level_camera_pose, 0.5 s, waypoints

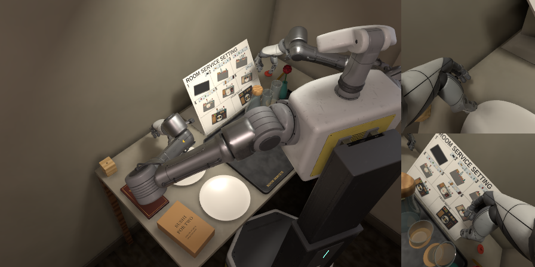R 305 1078 1255, 0 100 0, -89 0 45, 33, tips 15 26 134, 25 76 135, 6 75 135, -11 76 131. L -160 1215 951, -1 100 -1, 64 0 -77, 62, tips 12 -12 134, 25 -90 136, 7 -90 135, -12 -90 132. Base. Camera 1282, 0 78 63, 100 0 0
R576769564500600500411500545033t500500500i500500500m500500500r500500500 L460804488499600499564500423062t500500500i500500500m500500500r500500500 B500500500

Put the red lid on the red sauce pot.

R590796605500600500405500530033r500499500
